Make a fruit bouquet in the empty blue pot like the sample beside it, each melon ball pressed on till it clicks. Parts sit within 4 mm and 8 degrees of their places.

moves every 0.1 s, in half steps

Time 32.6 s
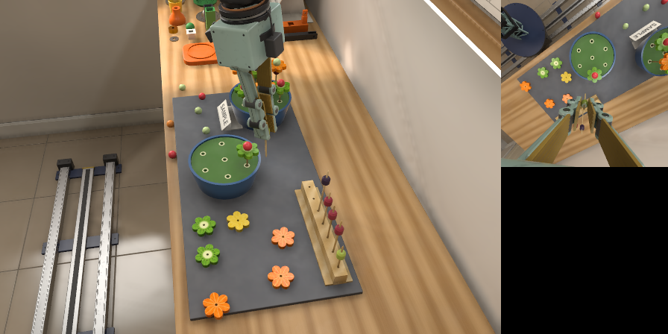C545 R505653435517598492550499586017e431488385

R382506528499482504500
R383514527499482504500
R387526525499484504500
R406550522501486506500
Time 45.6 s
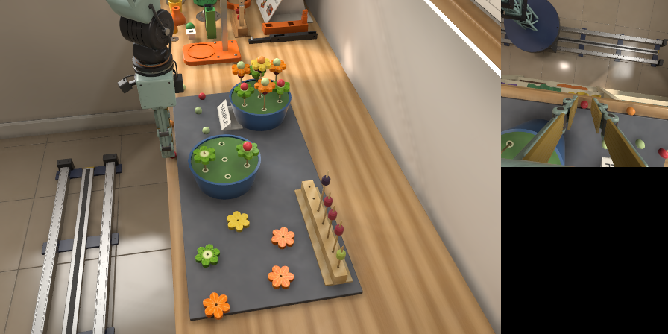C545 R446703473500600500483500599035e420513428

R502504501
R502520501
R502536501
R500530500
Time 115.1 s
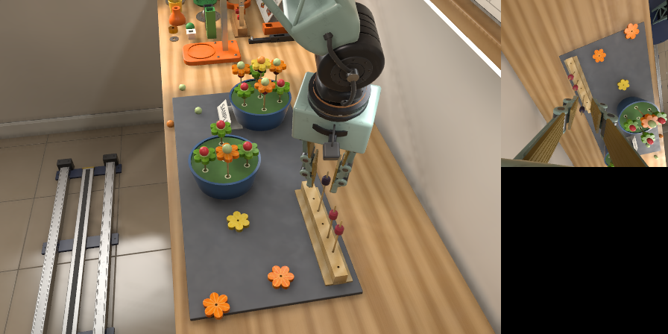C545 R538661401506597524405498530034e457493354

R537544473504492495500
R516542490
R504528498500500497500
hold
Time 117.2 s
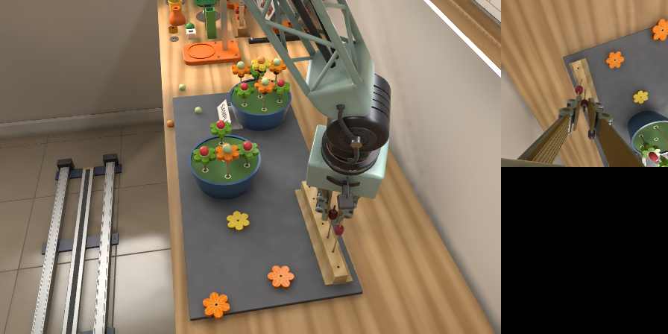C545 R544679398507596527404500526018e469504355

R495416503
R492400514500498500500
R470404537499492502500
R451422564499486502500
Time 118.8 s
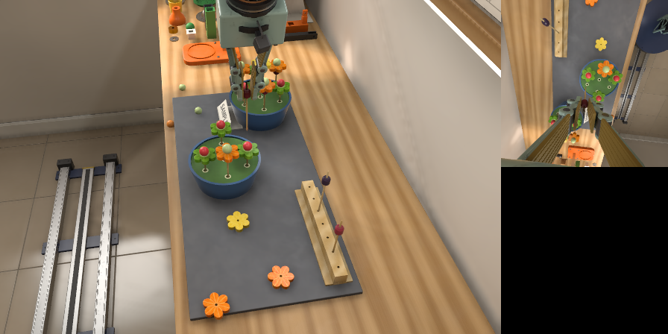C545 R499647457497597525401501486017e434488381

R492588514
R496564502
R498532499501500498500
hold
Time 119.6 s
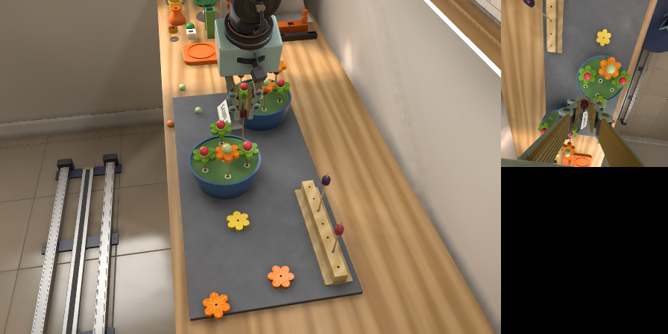C545 R497663460495596527401500483017e440494387

R500502500
R499506504
R501510506
R500510503
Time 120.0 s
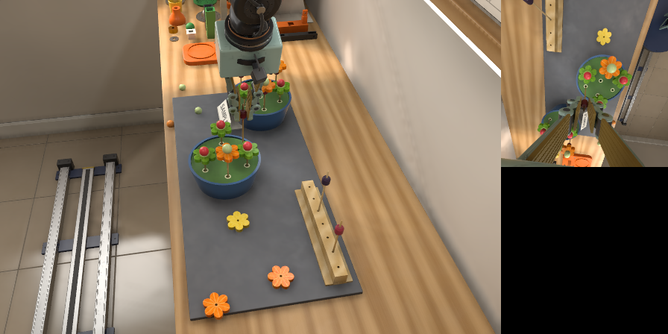C545 R497664461495596527401500483017e440495388

R500512500
R500520500
R500530500
R500540497
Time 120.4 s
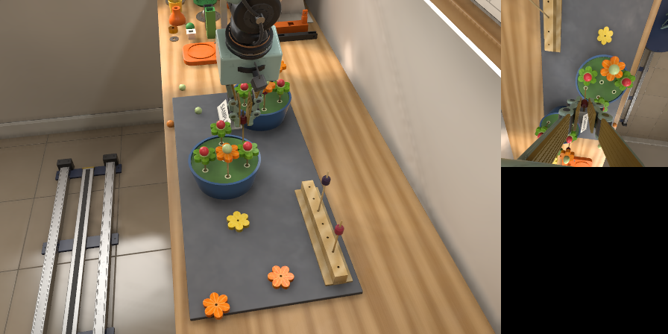C545 R497670460495596527401500483017e442497389

R499540494
R499534494
R498520496
R501510498
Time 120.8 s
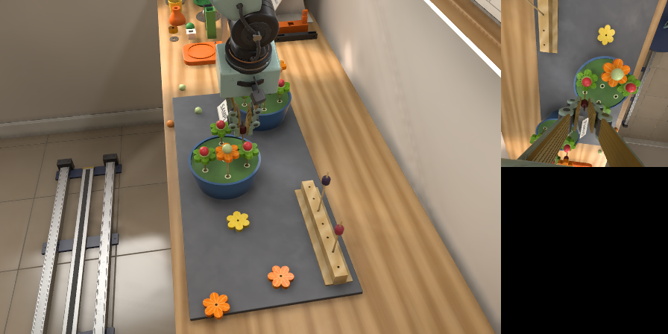C545 R496676460495596527401500483017e445500391

hold
R500500500
hold
R500500500500500500516
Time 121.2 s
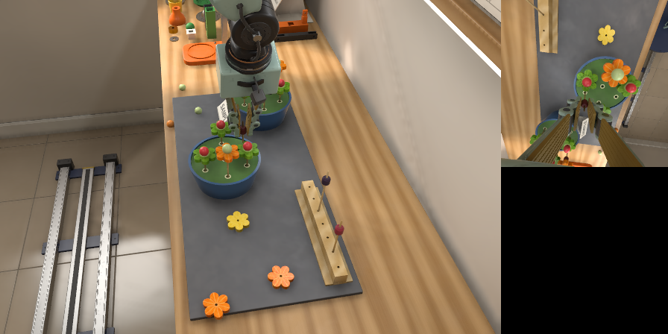C545 R497676460495596527401500483017e446500391

hold
hold
hold
hold
hold
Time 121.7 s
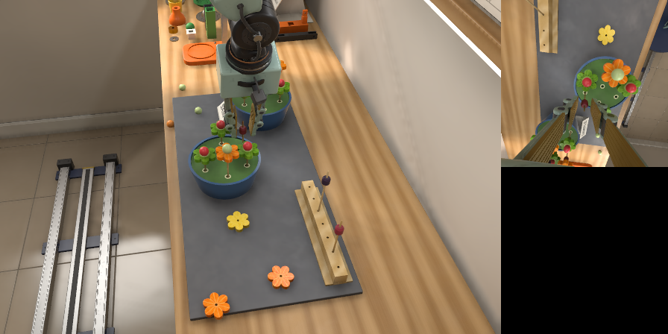C545 R497676460495596527401500483034e446500391

R500476500
R500430500
R498420499
R500454500
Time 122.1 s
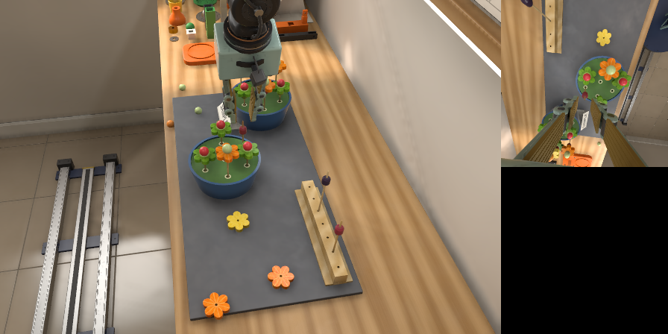C545 R496663459496596527401500483034e440494387

hold
hold
R498500499
hold
R500498500
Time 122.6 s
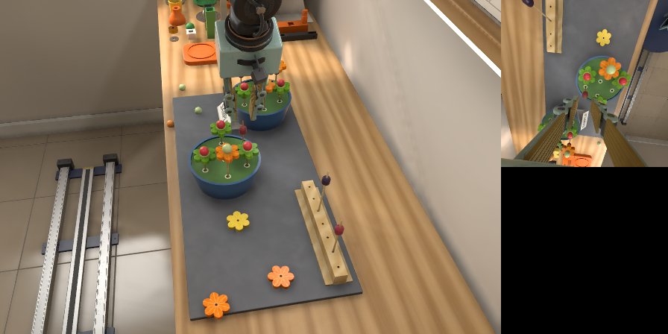C545 R497664460495596527401500483034e440494387

R500480497
R501460493
R504448475498498499500
R512454456496494499532
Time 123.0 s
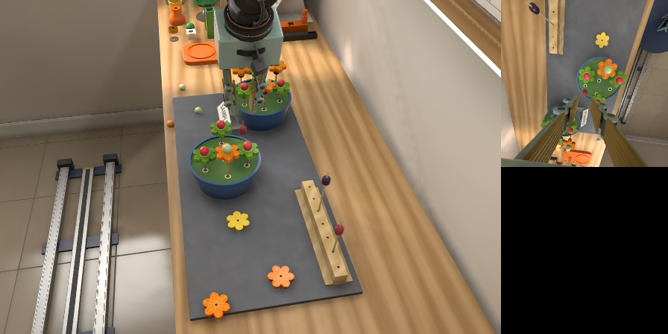C545 R497657457496596527402500483034e437490383

R520478431493492499500
R523508414490490500500
R524534406490488500500
R523544405488488498500
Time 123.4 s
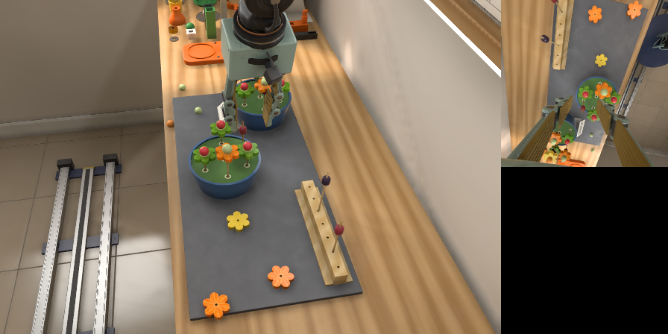C545 R501656440495597522403500476066e439488376

R523546408490490497500
R523546408488490496500
R524548406487490497500
R524550406487488497500
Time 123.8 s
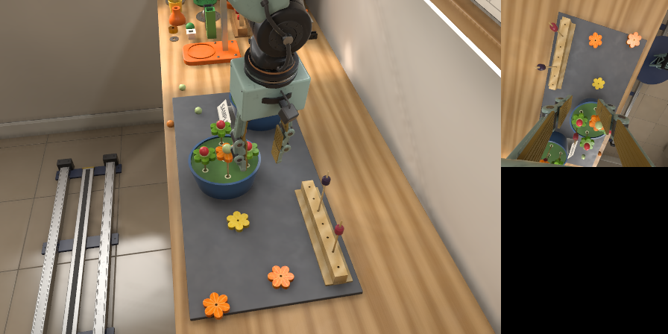C545 R506665423495599516405500469066e446491370

R524548406488488496500
R523546405488490496500
R523548405488490496500
R524550406487490494500
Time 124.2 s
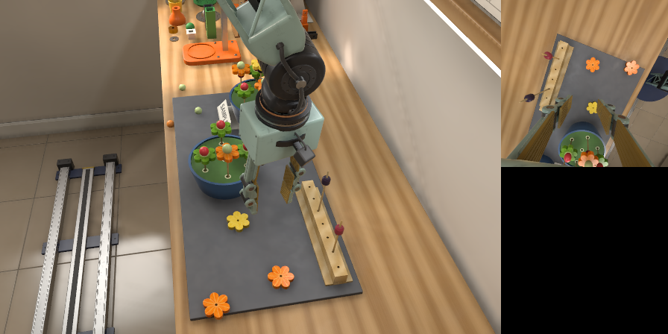C545 R511676400496600509408500460066e454494365

R522554409487490494500
R521562417489490494500
R519580428491492495500
R514590442491492495500
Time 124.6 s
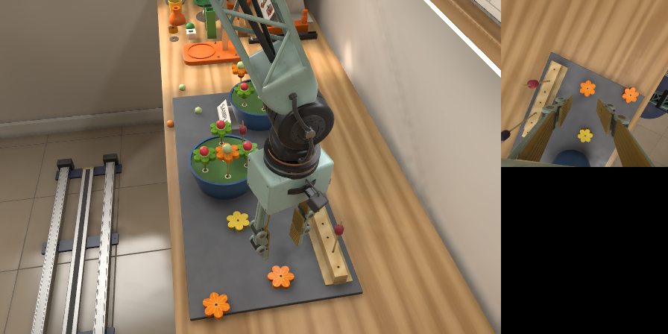C545 R516689383498600503411500454066e465501360

R508582465
R503560487
R501530498
hold
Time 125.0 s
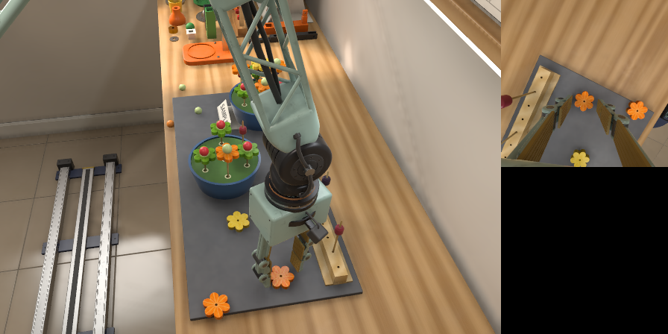C545 R517702378499600501412500452066e473510361

hold
R500498500498500499500
hold
hold
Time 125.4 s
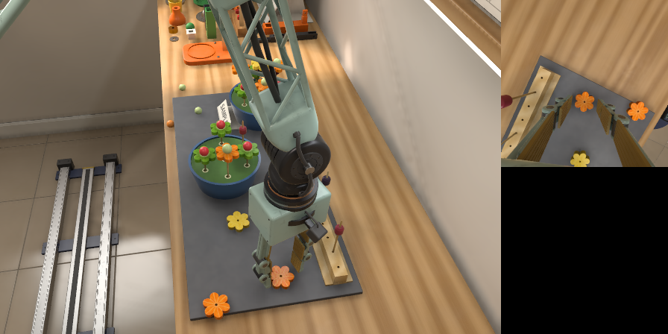C545 R517702378500600500412500452066e473509362

R500514500
R498526499
R500522500500500500479
hold
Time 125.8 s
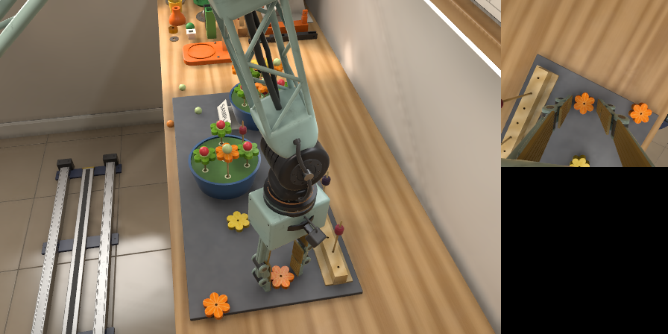C545 R517706378500600500412500452066e475512363

hold
hold
hold
hold
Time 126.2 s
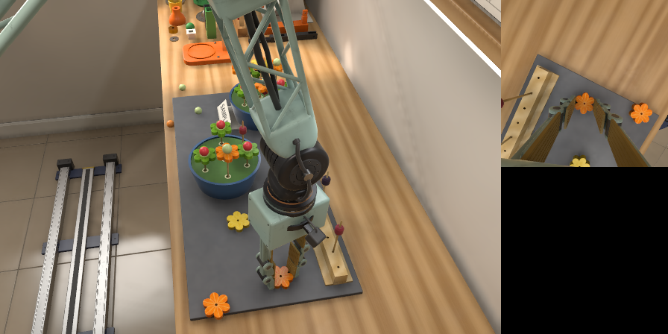C545 R517706378500600500412500452047e475512363

hold
hold
R499480502
R498454506
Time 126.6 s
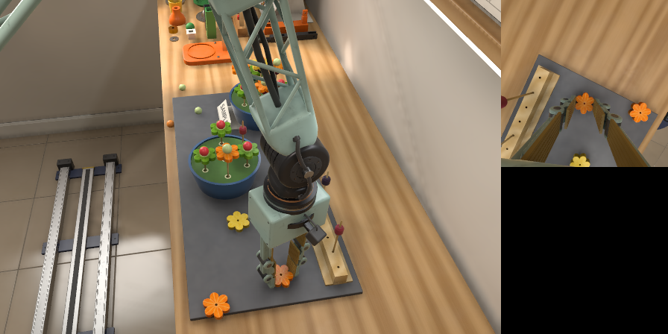C545 R517703378500600500412500452045e474511362

R492422522500502500500
R490404544500504500500
R483402566499508502500
R479412583499510502500
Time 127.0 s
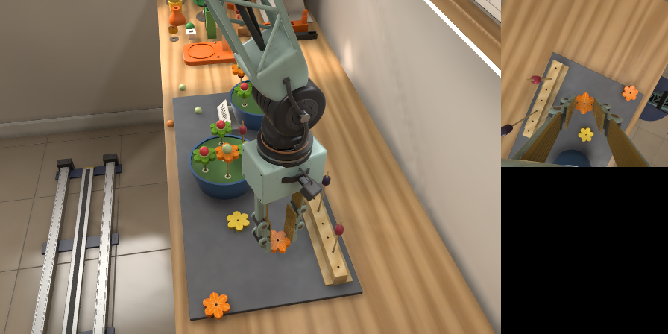C545 R514683389501600500410501456045e460498364

R477428599500512503500
R473438607500512503500
R473448610502512501500
R472452611502512501500
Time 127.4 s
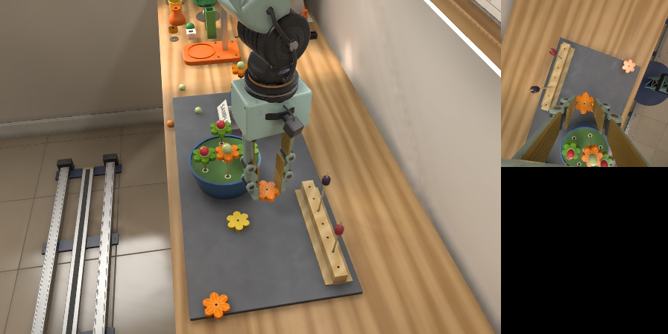C545 R509670412501600499407500464045e448493373

R472452611502512501500
R474452612503512503500
R472450611503512503500
R472450611504514501500
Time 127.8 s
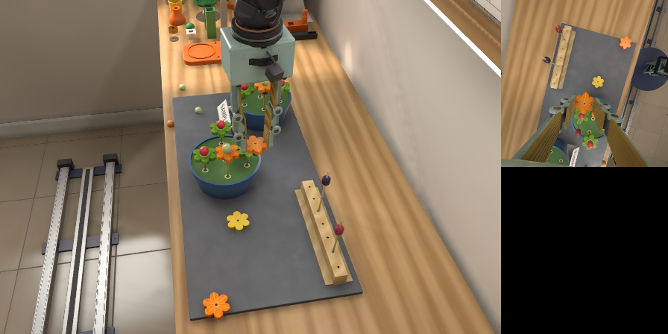C545 R503659435500600498404500473045e439491383

R472458614504514501500
R472470611504512501500
R477502595502510501500
R482532570502508501500
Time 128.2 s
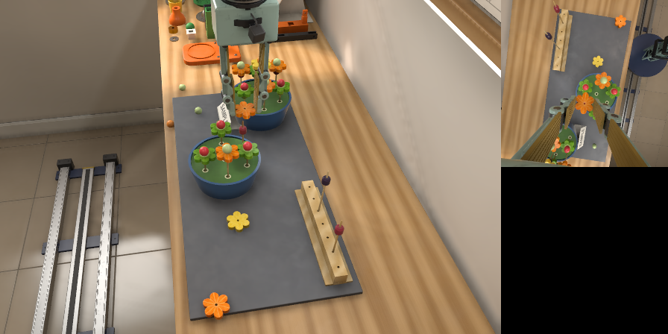C545 R497655457500600498402500482045e433493393

R490550541
R495548519
R499530504
hold
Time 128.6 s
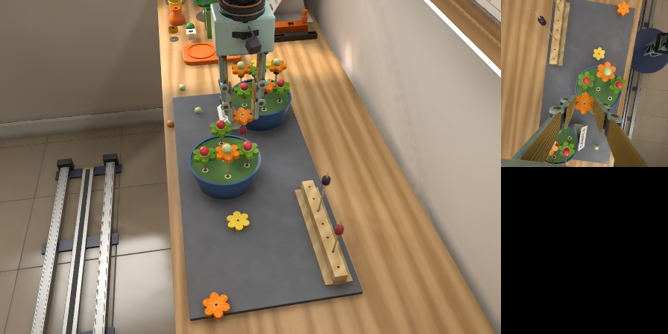C545 R496664461500600499401500483045e436499399

hold
hold
R502508501
R500514500
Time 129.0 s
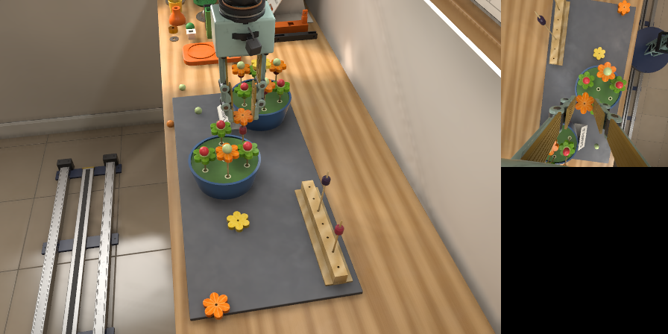C545 R496664461500600500401500483045e436499399

R500520500
R500522500
R500524500
R500526500
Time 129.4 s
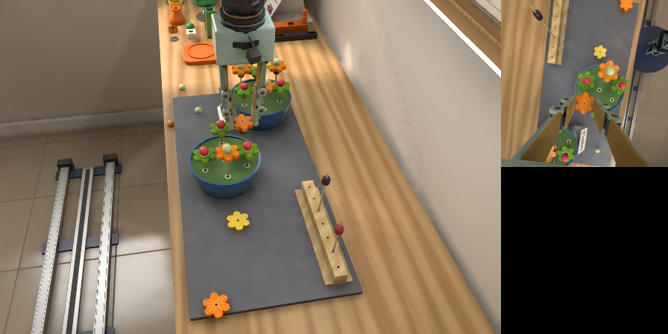C545 R496668461500600500401500483045e438501401

R500516500
hold
hold
hold
R500500500500500500517
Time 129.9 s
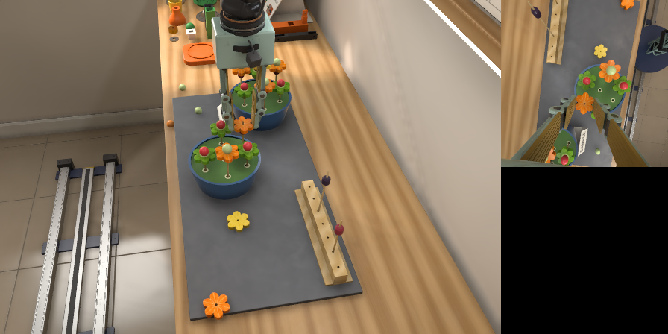C545 R496670461500600500401500483045e439502401

hold
hold
hold
R498496499
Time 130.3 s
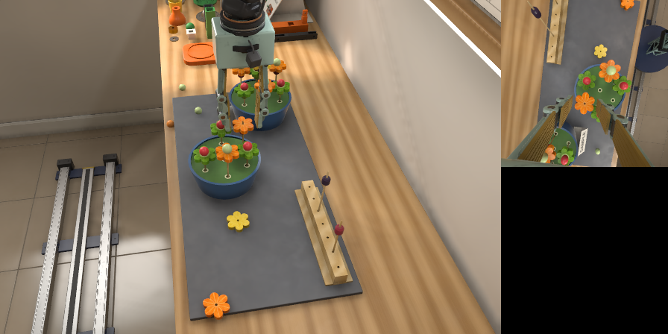C545 R496670461500600500401500483062e439502401

R500472500
R500452500
R500460500
hold
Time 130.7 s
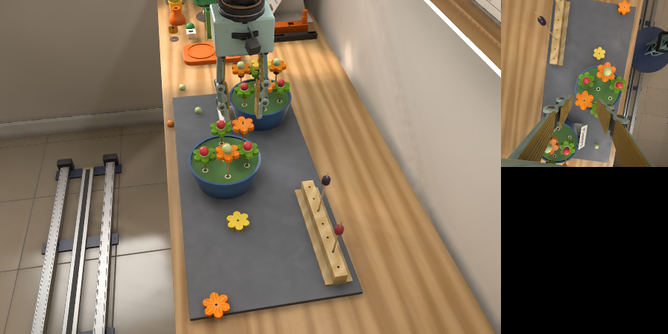C545 R496663461500600500401500483062e436498399

hold
hold
R498484506
R493472515
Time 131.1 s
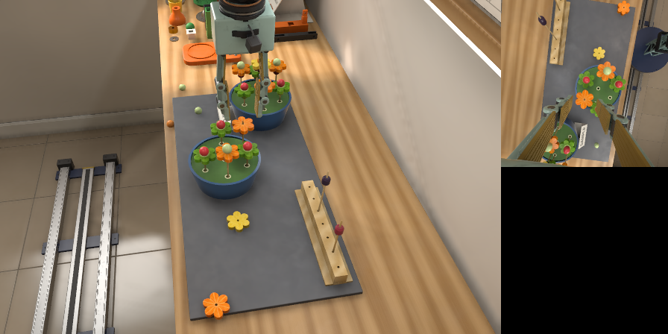C545 R496663461500600500401500483062e436498399

R478480536
R464504561500500500473
R451532584
R443544596
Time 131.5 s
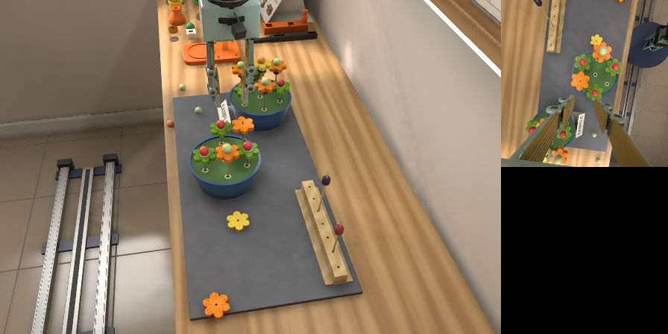C545 R488663476500600499401500483047e432500405

R440552600
R440552603
R440552600
R440554600
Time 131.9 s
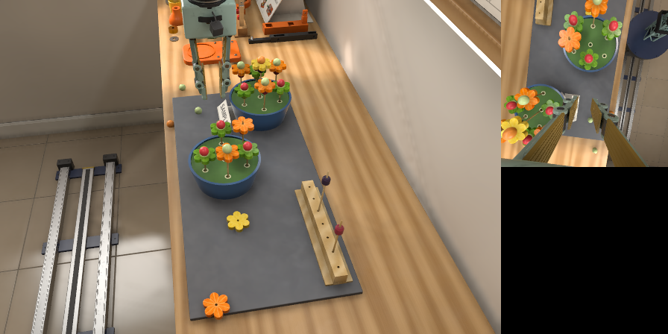C545 R477673495500600498401500483035e427511422

R442558597
R446566593
R454584579
R464594561
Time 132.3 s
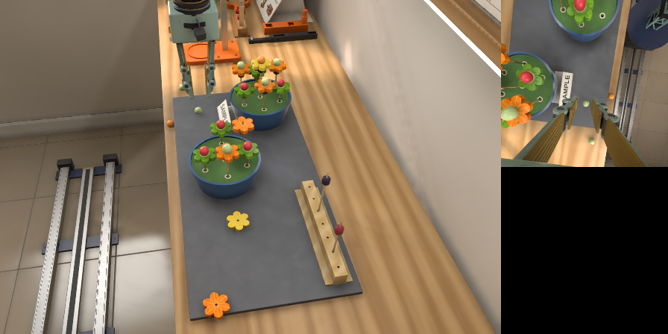C545 R464690516500600498401500483035e423525437

R478584536
R490560515
R499528502
hold
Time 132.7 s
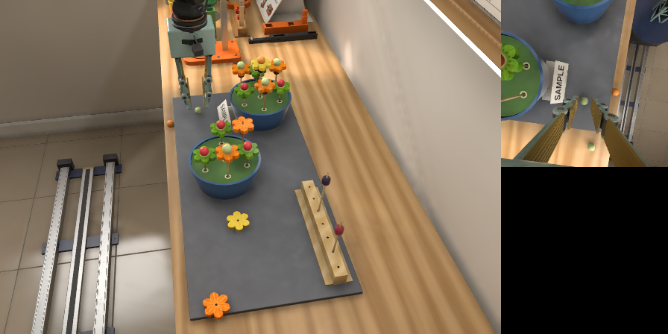C545 R462700519500600499401500483035e423534444

R501500498
hold
hold
hold
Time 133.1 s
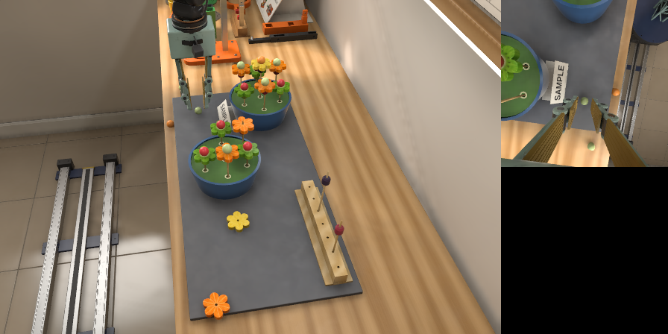C545 R462700519500600500401500483035e423534444

R500520500
R500538500500500500484
R502534501
hold
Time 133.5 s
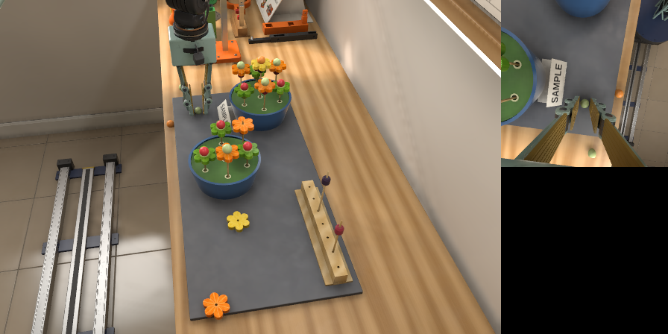C545 R462706519500600500401500483022e424537446

hold
hold
hold
R501478496
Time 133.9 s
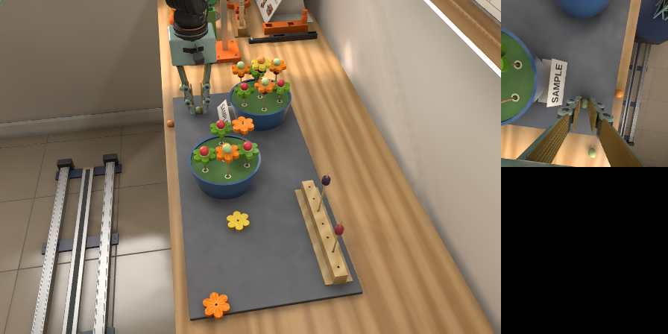C545 R462706519500600500401500483021e424537445

R506452489
R519424467
R535414441
R548414418
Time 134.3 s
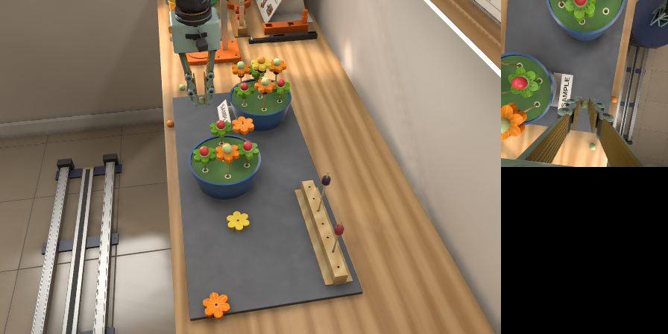C545 R467689510501600501401501483021e424526437

R553422409
R557432404
R558432403
R558432403
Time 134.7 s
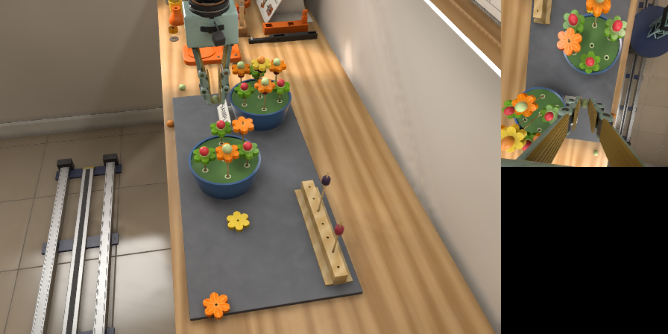C545 R479674490500600502401500483021e429510420

R558432403
R558432400
R557436404
R552456413
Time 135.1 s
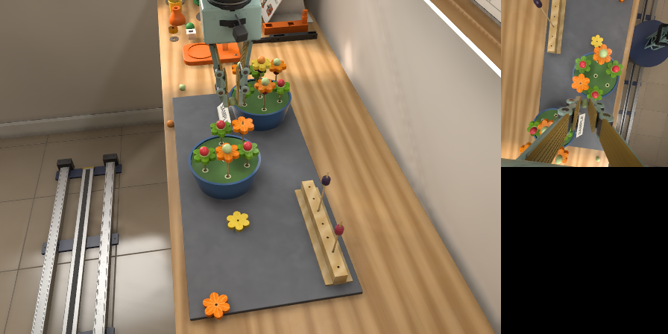C545 R491660469500600502401500483021e432499403

R542482429
R526514454
R513532477
R505528494
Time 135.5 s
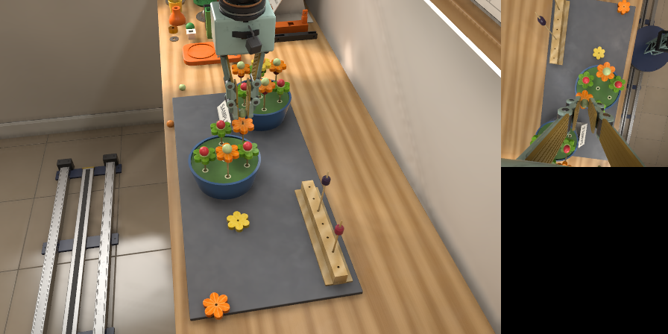C545 R496663460499600501401499483021e436498398

hold
hold
hold
R502508501
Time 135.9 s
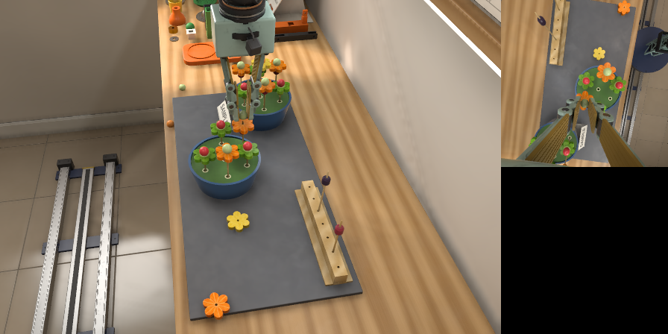C545 R496663460500600500401500483021e436498398

R500512500
R500516500
R500516500
R500514500
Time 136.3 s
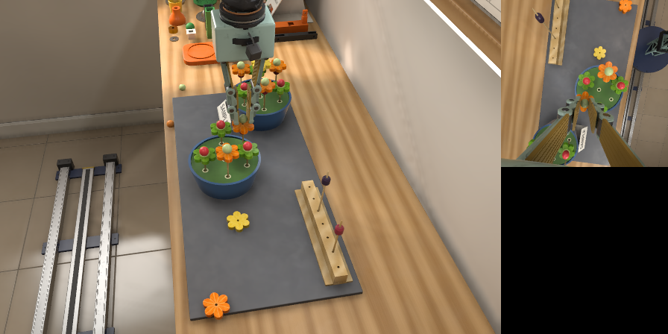C545 R496667461500600500401500483021e437500400

R500512500
hold
R500502500
hold
hold
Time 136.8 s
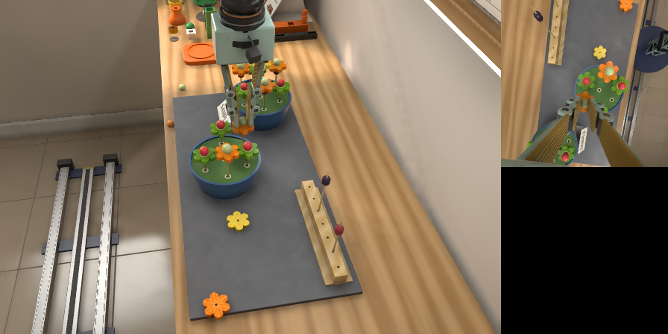C545 R496668460500600500401500483021e438501400

hold
hold
R500500500500500500508
hold
hold
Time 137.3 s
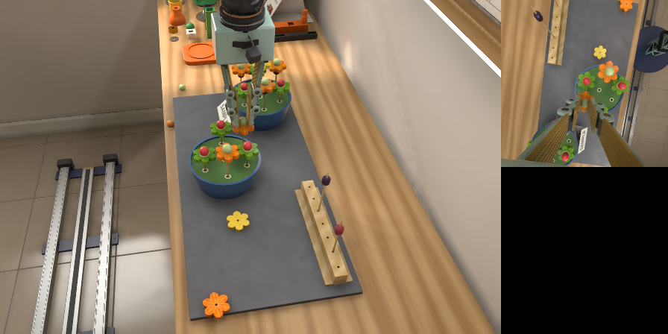C545 R496668460500600500401500483027e438501400

hold
hold
R500488500
R500470500
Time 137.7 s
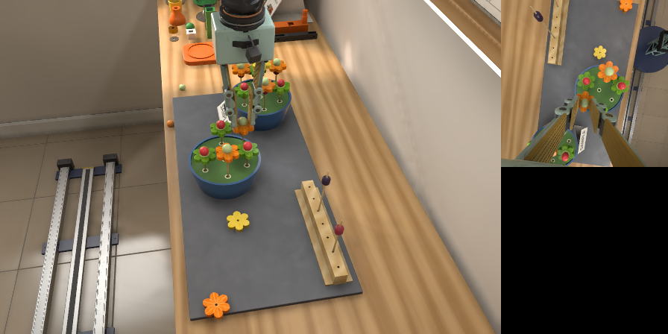C545 R496667460500600500401500483029e437500400

R498470499
hold
hold
R500500500
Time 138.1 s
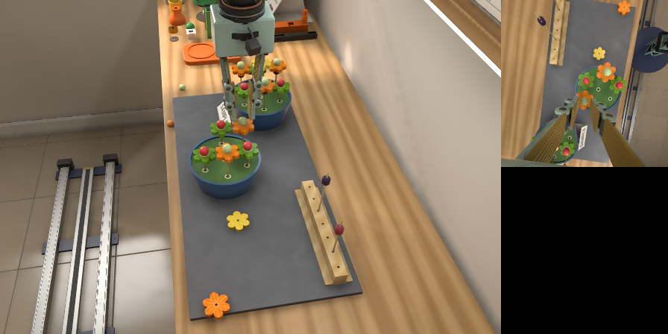C545 R496663460500600500401500483029e436498398

hold
hold
R502500501500500500471
hold
R500500500
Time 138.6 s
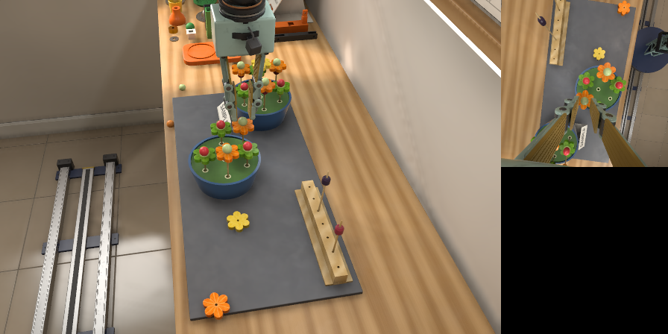C545 R496663460500600500401500483029e436498398

hold
hold
hold
R500502500
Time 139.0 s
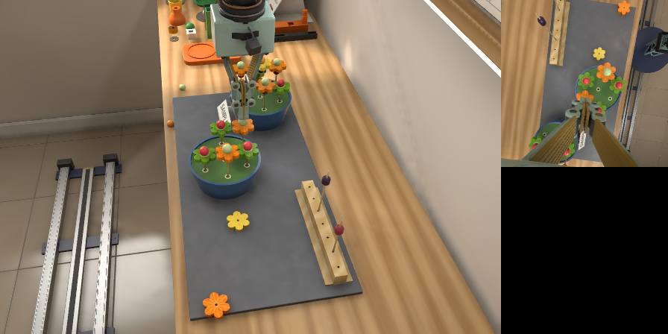C545 R496663460500600500401500483000e436498398

R500508500
R501516498
R500518497
R500518497
